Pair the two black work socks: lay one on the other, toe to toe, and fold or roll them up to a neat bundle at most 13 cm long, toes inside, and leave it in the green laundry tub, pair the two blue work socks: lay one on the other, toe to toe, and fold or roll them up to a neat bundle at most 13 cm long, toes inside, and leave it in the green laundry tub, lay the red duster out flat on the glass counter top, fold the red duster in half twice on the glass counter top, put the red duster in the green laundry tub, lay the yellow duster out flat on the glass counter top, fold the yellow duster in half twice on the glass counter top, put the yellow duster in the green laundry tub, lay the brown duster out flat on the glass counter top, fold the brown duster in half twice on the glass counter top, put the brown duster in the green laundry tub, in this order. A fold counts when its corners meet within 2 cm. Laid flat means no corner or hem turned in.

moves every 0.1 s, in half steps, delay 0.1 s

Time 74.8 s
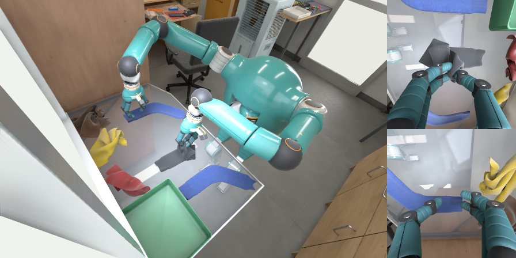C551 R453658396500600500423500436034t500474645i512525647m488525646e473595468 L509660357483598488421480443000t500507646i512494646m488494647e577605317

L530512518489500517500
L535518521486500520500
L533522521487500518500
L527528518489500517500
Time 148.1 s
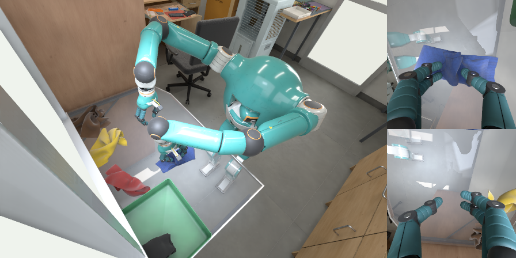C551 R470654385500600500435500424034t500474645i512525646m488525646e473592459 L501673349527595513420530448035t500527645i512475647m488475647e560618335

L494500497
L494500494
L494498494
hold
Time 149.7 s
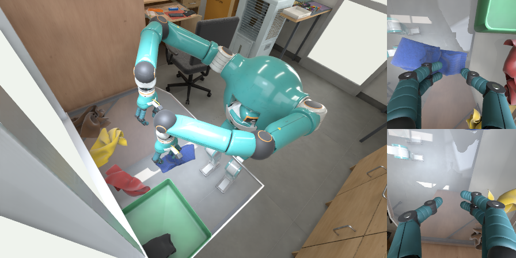C551 R470654385500600500435500424034t500474645i512525646m488525646e473592459 L492667343501600501423502436035t500527645i512475647m488475647e564613329

hold
hold
L501510501501502499500t500498500i500502500m500502500
L500522503503502497500t500495499i500505499m500505499
L499528501504502496500t500498500i500502500m500502500
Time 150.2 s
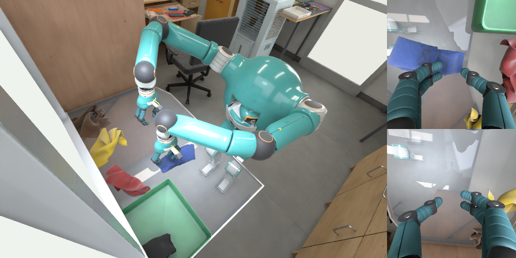C551 R470654385500600500435500424034t500474645i512525646m488525646e473592459 L492667342500600500423501436034t500526645i512475647m488475647e565613329

L499528501504500496500
L501526501504500496500i500499500m500499500
L500526503503502497500i500499500
L501520501
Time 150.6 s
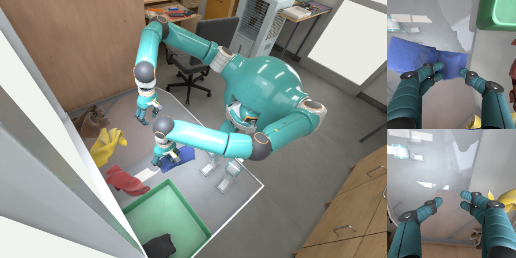C551 R470654385500600500435500424034t500474645i512525646m488525646e473592459 L492674343504600504423505437030t500524645i512477646m488477646e563617330

L500512500
L500508500
L500508500
L501508501
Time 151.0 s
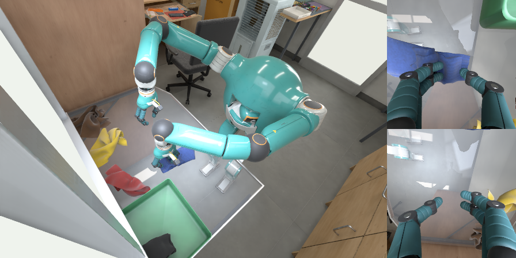C551 R470654385500600500435500424034t500474645i512525646m488525646e473592459 L492676343504600504422506437030t500524645i512477646m488477646e563618330

L501508501
Lt500501500
L500506500500500497500
hold
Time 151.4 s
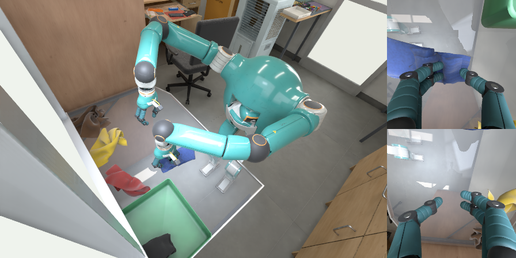C551 R470654385500600500435500424034t500474645i512525646m488525646e473592459 L492677343504600504422505437030t500524645i512477646m488477646e563619330

Lt500501501m500499501
Lt500498501i500504500m500503500
L503506500t500497501m500505500
L504506501t500496500i500505500m500505500
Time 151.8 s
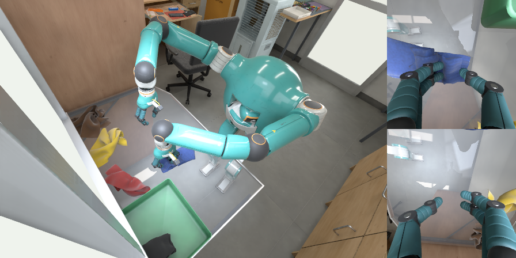C551 R470654385500600500435500424034t500474645i512525646m488525646e473592459 L492677343505600504422506437028t500523645i512478646m488478647e563619331

L506506503t500496500i500505500m500505500
L504506504t500496500i500505500m500505500
L504506504t500496500i500505500m500505500
L506506503t500496500i500505500m500505500
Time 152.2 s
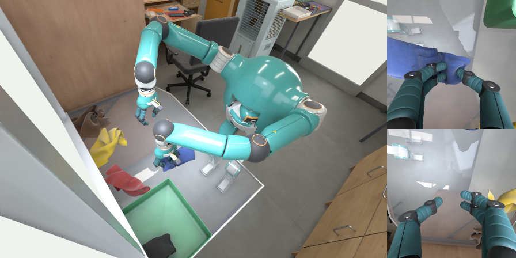C551 R470654385500600500435500424034t500474645i512525646m488525646e473592459 L492677344505600504422506437015t500517645i512485646m488485646e564619330

L504506501i500504500m500505500
L504504501t500497501i500504500m500505500
L503504503t500497501i500504500m500505500
L504506504t500496500i500504500m500505500
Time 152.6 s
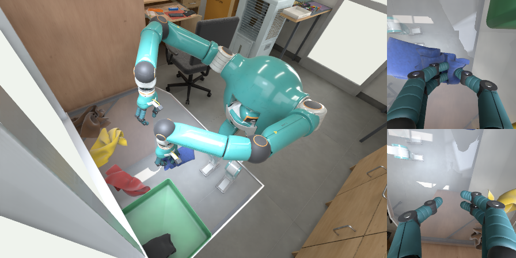C551 R470654385500600500435500424034t500474645i512525646m488525646e473592459 L493677344505600504422506437008t500514645i512488646m488489647e564619329

L504506504t500495500i500505500m500505500
L506506503t500495500i500505500m500505500
Lt500499500i500505500m500506500
L503508503i500506499m500507499
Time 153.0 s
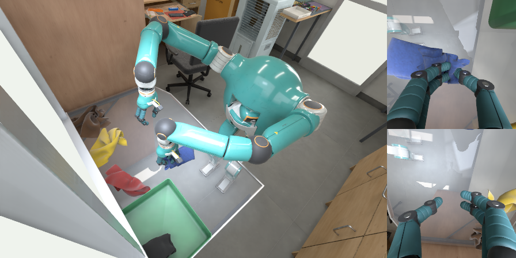C551 R470654385500600500435500424034t500474645i512525646m488525646e473592459 L494677345505600504422506437003t500512647i512492647m488493647e565618328

Li500507499m500507499
Li500507499m500502499
Lt500492497i500504498m500506497
Lt500483493i500511495m500513494
Lt500475488i500517491m500519491
Lt500474486i500519490m500520489
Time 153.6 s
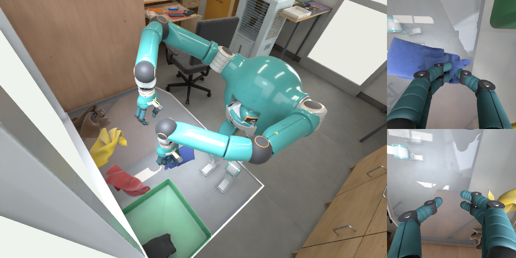C551 R470654385500600500435500424034t500474645i512525646m488525646e473592459 L494677345505600504422506437000t500512646i512495647m488496647e565618328

hold
L500506500i500518490
L503498500
L504488501
L506478503
L507472507
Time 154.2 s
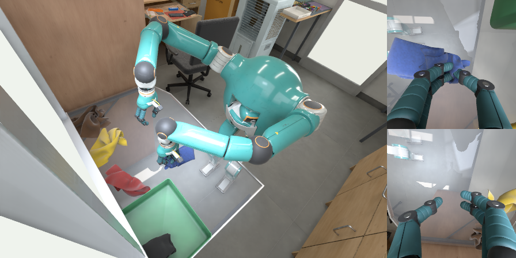C551 R470654385500600500435500424034t500474645i512525646m488525646e473592459 L495676345505600504422506437000t500511646i512496647m488496647e565618328

L509468508
L510470510
L509482506
hold
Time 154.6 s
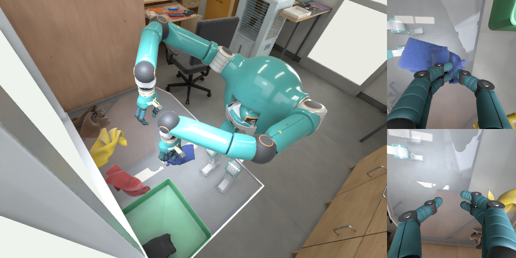C551 R470654385500600500435500424034t500474645i512525646m488525646e473592459 L496670347505600504422506437000t500511646i512496646m488496647e566614327

hold
hold
hold
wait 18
L509484506496508507500
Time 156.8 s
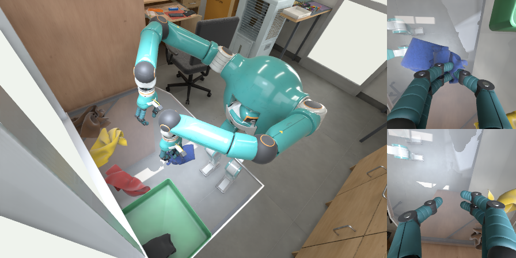C551 R470654385500600500435500424034t500474645i512525646m488525646e473592459 L497669347505600504422506437000t500511646i512496646m488496647e566614326

L517470511492514511500
L523466514490510513500
L524470518492504511500
L528476520492502514500
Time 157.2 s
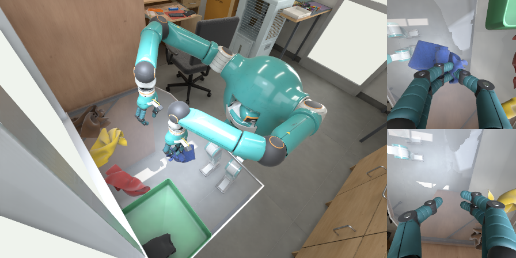C551 R470654385500600500435500424034t500474645i512525646m488525646e473592459 L500663350497600498418497442000t500511646i512496646m488496647e570610322

L531480520489500517500m500519490e530472476
L537486523487500518500
L538492524487500518500
L537502523486500520500
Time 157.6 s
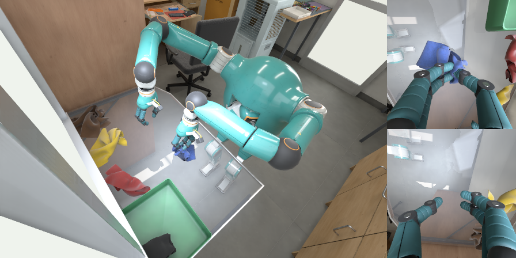C551 R470654385500600500435500424034t500474645i512525646m488525646e473593459 L507660354484598489419481444000t500511646i512496646m488496647e576605317

L535510521485500521500
L533518521485500521500
L531524520486500520500
L528528517487500521500
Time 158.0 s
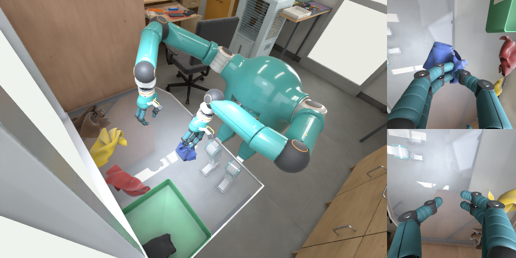C551 R470654385500600500435500424034t500474645i512525646m488525646e473593459 L515663359467592477425460448000t500511646i512497646m488497647e580603314

L526532514487500518500
L520532511489500517500
L513530507490500516500
L506518503
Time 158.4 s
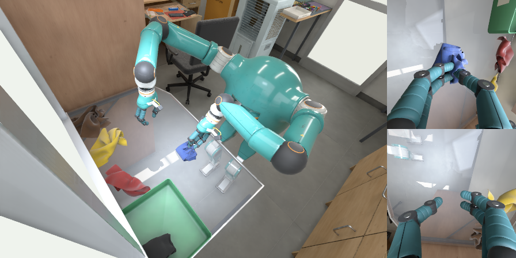C551 R470654385500600500435500424034t500474645i512525646m488525646e473593459 L518668361456585470430447452000t500511646i512497646m488497647e580605314

Le497498503
hold
L500500500
hold
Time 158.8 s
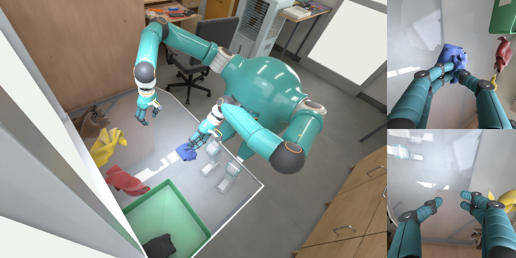C551 R470654385500600500435500424034t500474645i512525646m488525646e473593459 L519670362454583469432445452000t500511646i512497646m488497647e579606315

hold
L503504503
L504508504499500501500
L506510503
L506510503
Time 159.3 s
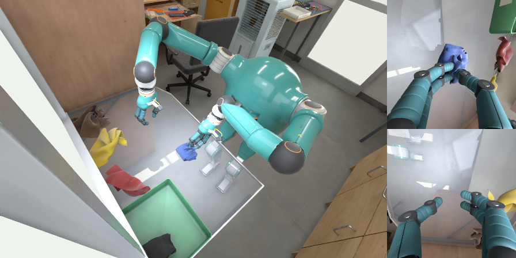C551 R470654385500600500435500424034t500474645i512525646m488525646e473593459 L519671362454583468432444453000t500511646i512497646m488497647e578606315

L503506503
hold
hold
hold
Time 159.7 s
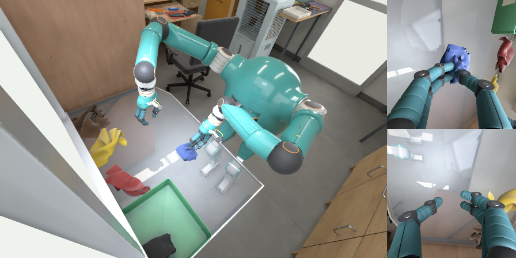C551 R470654385500600500435500424034t500474645i512525646m488525646e473593459 L520672363454583468432444453000t500511646i512497646m488497647e578607315

hold
L501500501t500476487i500515492m500518491
L503500503t500486492i500506496m500508495
L504500504t500502498i500490500m500491499
L507500504t500513500i500482501m500483500
L507502504t500515500i500480501m500480500
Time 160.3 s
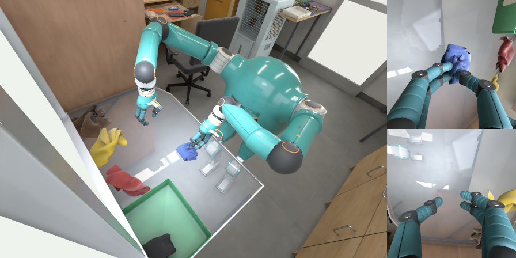C551 R470654385500600500435500424034t500474645i512525646m488525646e473593459 L521672363454583468432444453003t500512645i512492646m488492646e578607315

L507502504t500513501
L507502504t500505500i500494500m500493500
L507500504t500501500
L509500506t500499500
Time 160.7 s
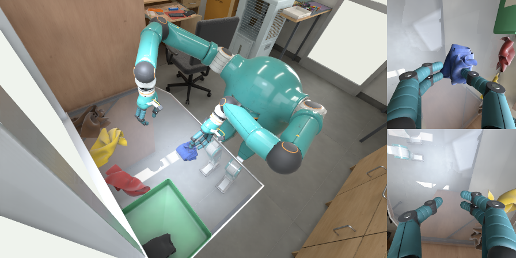C551 R470654385500600500435500424034t500474645i512525646m488525646e473593459 L522672364454583468432444453034t500526645i512476647m488476646e578607315

L510500507
L510502507t500499500
L510502507
L510502507
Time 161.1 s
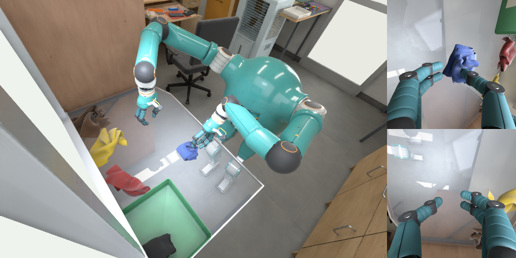C551 R470654385500600500435500424034t500474645i512525646m488525646e473593459 L524672366454583468432444453033t500526645i512476647m488476646e577607316

L509500506
L504500504
hold
hold
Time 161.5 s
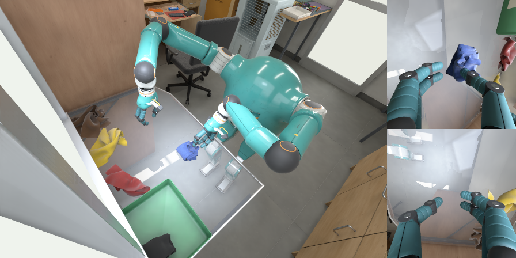C551 R470654385500600500435500424034t500474645i512525646m488525646e473593459 L526672367454583468432444453033t500525645i512476647m488476646e577607316

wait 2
L506500503t500505500i500495500m500494500
L510498507t500514500i500486500m500486500
L513494510t500521500i500479500m500479500
L511490508t500525500i500474500m500475500e499488504
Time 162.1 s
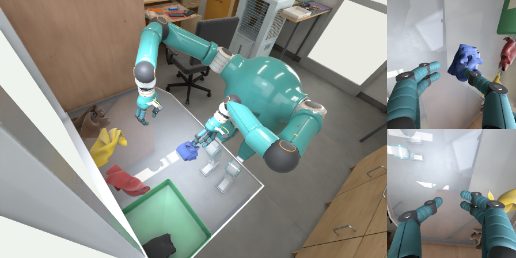C551 R470654385500600500435500424034t500474645i512525646m488525646e473593459 L527672368454583468432444453050t500534646i512467647m488467646e576607317

L510482504t500521500i500478500m500479500e503480503
L504474501500500497500
L497468497501504490500m500494500
L491464494503510486500
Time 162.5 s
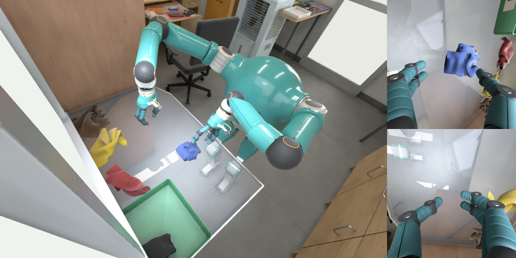C551 R470654385500600500435500424034t500474645i512525646m488525646e473593459 L529668369455584468431445453097t500558646i512443647m488444647e577604317

L490472493501520484500
L491486492500530486500
L491492492499532487500
L491494492499532487500
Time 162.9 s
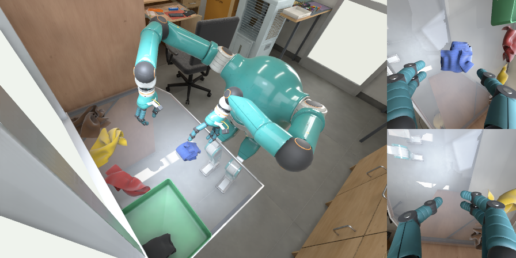C551 R470654385500600500435500424034t500474645i512525646m488525646e473593459 L527663367460588476418454465100t500559646i512442647m488442647e581601314

L490494493499532487500
L490494493499534487500e518494487
L490492490499534487500
L490492490497534489500
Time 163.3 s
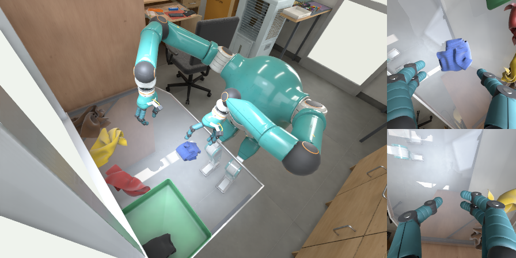C551 R470654385500600500435500424034t500474645i512525646m488525646e473592459 L525661365465592485408463490100t500559646i512442647m488442647e586600311

L490494493497534489500
L490494493499532487500
L490494493499532487500
L490494493499532487500
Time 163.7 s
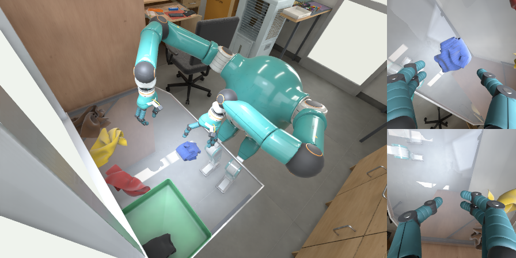C551 R470654385500600500435500424034t500474645i512525646m488525646e473592459 L523660364470595491405471511100t500559646i512442647m488442647e587600310

L489494492499532487500
L489494492497534489500
L490494493497534489500
L490494493499534487500
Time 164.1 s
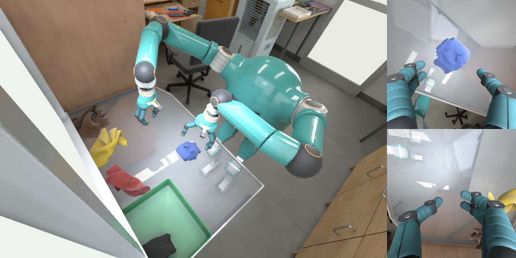C551 R470654385500600500435500424034t500474645i512525646m488525646e473592459 L521659362477597496408480535100t500559646i512442647m488442647e586601310

L490494493499532487500
L490494493499532487500
L490494493497532489500
L490494493497532489500
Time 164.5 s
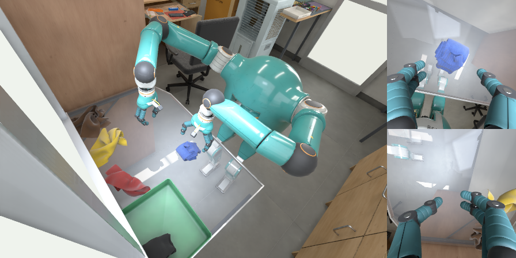C551 R470654385500600500435500424034t500474645i512525646m488525646e473592459 L519658361486599500418489556100t500559646i512442647m488442647e584602312

L490492493499534487500
L489492492499534487500
L489494492497532489500
L490496493497530489500e482496516
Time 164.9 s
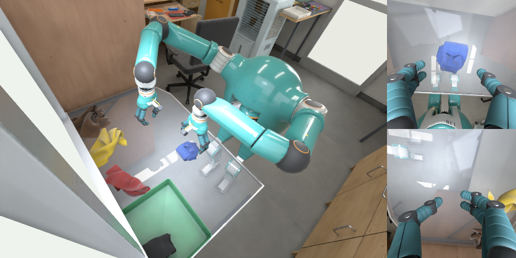C551 R470654385500600500435500424034t500474645i512525646m488525646e473592459 L517656359497600501436498577100t500559646i512442647m488442647e579603315

L494496497499518493500e489494511
hold
hold
L500500500500500500500
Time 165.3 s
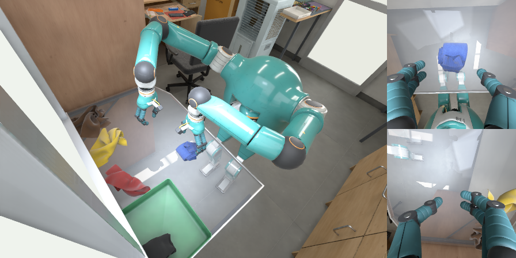C551 R470654385500600500435500424034t500474645i512525646m488525646e473592459 L516655359500600500443500582100t500559646i512442647m488442647e578602317

hold
L500504494
L500516469
L498528442
L500540429
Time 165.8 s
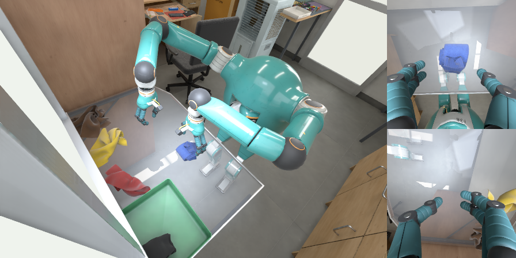C551 R470654385500600500435500424034t500474645i512525646m488525646e473592459 L516657356500600500443500582100t500559646i512442647m488442647e579603316

L501544434
L500542449
L498536467
L504528487
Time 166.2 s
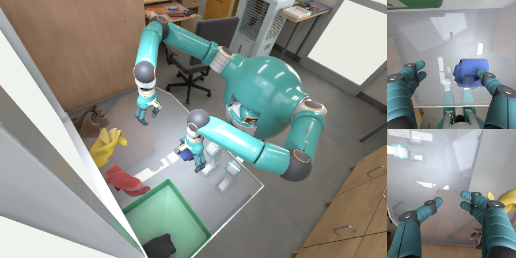C551 R470654385500600500435500424034t500474645i512525646m488525646e473592459 L516666342500600500443500582100t500559646i512442647m488442647e584610310

L510520501
L514510511
L518504515
L520500517
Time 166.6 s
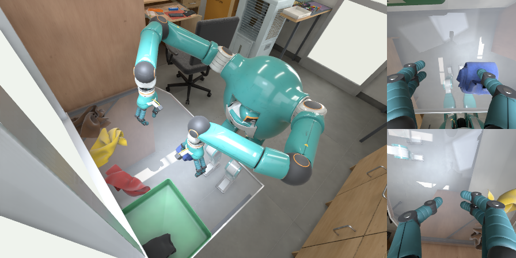C551 R470654385500600500435500424034t500474645i512525646m488525646e473592459 L518670342500600500443500582100t500559646i512442647m488442647e585611309

L520500517
L520498517
L523496517
L523496517
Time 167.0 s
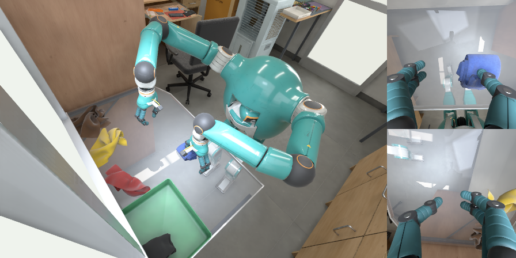C551 R470654385500600500435500424034t500474645i512525646m488525646e473592459 L522670346500600500443500582100t500559646i512442647m488442647e587611308

L521496518
L521500518e504492499
L520504517e506494497
L521506515e506498497
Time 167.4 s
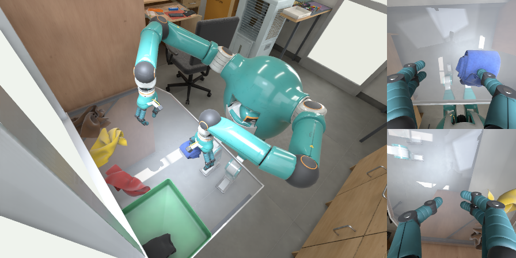C551 R470654385500600500435500424034t500474645i512525646m488525646e473593459 L527669349500600500443500582100t500559646i512442647m488442647e588609307

L520504517
L518504515
L516502513
L511492514
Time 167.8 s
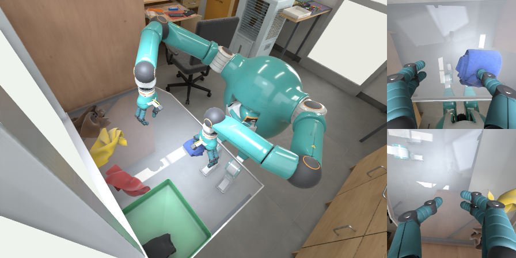C551 R470654385500600500435500424034t500474645i512525646m488525646e473592459 L531671353500600500443500582100t500559646i512442647m488442647e590609306

L509482514
L504486510
hold
hold
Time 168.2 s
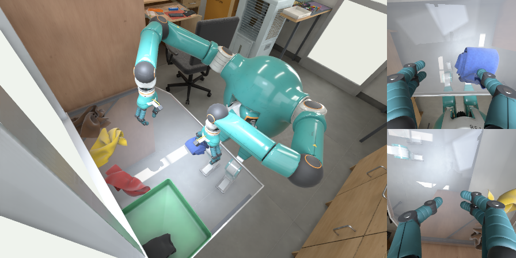C551 R470654385500600500435500424034t500474645i512525646m488525646e473592459 L533668355500600500443500582100t500559646i512442647m488442647e590608307

L499500499
hold
hold
L494490506
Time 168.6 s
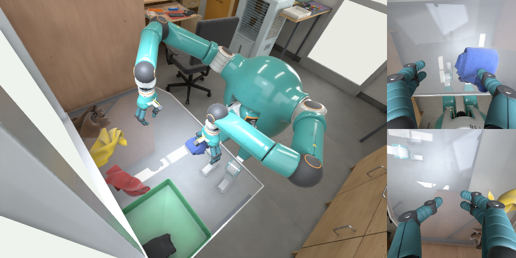C551 R470654385500600500435500424034t500474645i512525646m488525646e473592459 L533668355500600500443500582100t500559646i512442647m488442647e590608307

L486474511
L470464516
L455466520
L448476519
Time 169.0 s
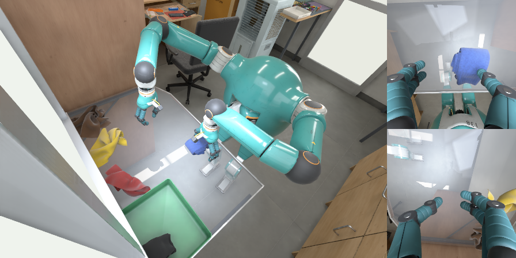C551 R470654385500600500435500424034t500474645i512525646m488525646e473592459 L529663357500600500443500582100t500559646i512442647m488442647e587606309

L446486514
L460494509
hold
hold
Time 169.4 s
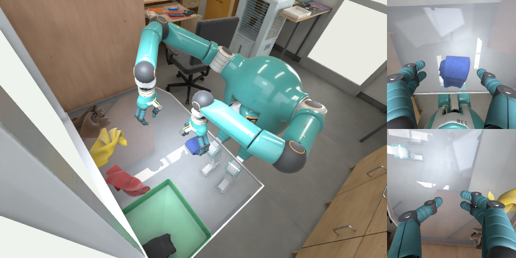C551 R470654385500600500435500424034t500474645i512525646m488525646e473592459 L519660361501600500443500582100t500559646i512442647m488442647e579605315

hold
L501502501m500499500
L510514510500502500500t500502500i500498500m500498500
L521526521
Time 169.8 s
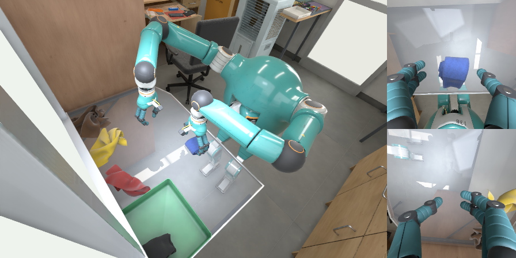C551 R470654385500600500435500424034t500474645i512525646m488525646e473592459 L519660361500600500443500582100t500559646i512442647m488442647e579605315

L528532525500502500500
L527532524
L518534515
L509536508
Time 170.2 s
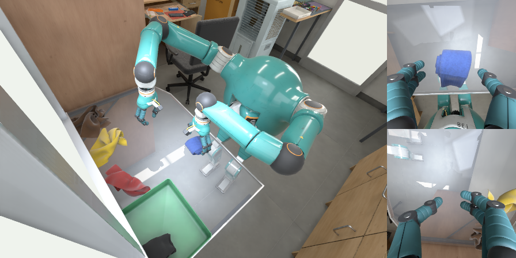C551 R470654385500600500435500424034t500474645i512525646m488525646e473592459 L524666365500600500444500583103t500561646i512441647m488441647e579607315

L506536506e500512497
L506534506
L503526503
L501518501
